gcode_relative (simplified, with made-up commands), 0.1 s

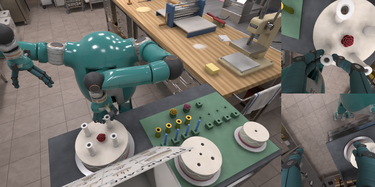R 261 -278 297, 0 0 -100, 0 100 0, 126, tips 0 -75 146, 12 74 147, -12 74 147. L 386 35 167, -5 2 -100, 56 -83 -4, 18, tips 0 17 145, 12 -18 146, -12 -18 146. Base. Camera 854 168 786, -71 4 -71, 8 100 -2

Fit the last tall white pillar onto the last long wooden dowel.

T2 G91 G1 X-0.2 Y0.0 Z-1.2 A0.0 B0.0 C0.0 S3.1
